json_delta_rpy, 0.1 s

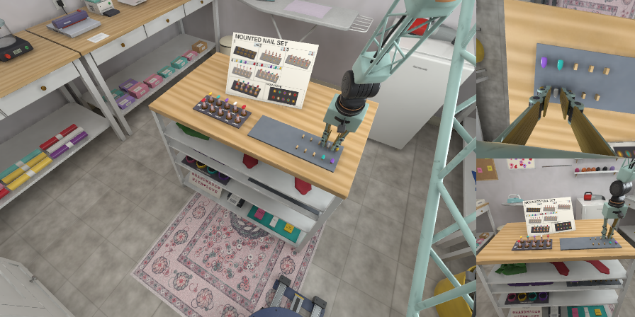R 797 234 39, 17 0 -98, -1 100 0, 26. Camera 44 248 778, 52 31 -80, 51 -86 0

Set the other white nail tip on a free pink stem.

{"arm": {"grip": 0.00}}
